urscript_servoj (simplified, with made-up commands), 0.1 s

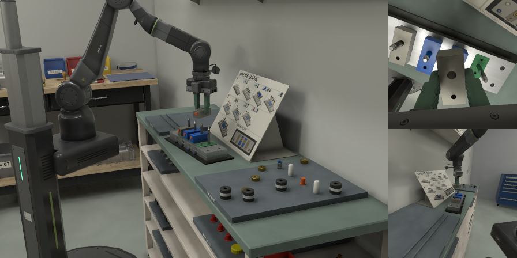R joints 57 37 80 0 64 122, 289 -470 155, 0 1 -100, 1 -100 -1, 31. Torso joints 492. Base. Camera -1003 -1437 548, 76 59 -28, 61 -79 -3
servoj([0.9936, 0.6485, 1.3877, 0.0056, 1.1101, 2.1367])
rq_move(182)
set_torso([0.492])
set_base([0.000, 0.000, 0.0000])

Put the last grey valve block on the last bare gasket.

servoj([1.0755, 0.6898, 1.3315, -0.0003, 1.1190, 2.3715])
rq_move(253)
set_base([0.000, 0.000, -0.0001])
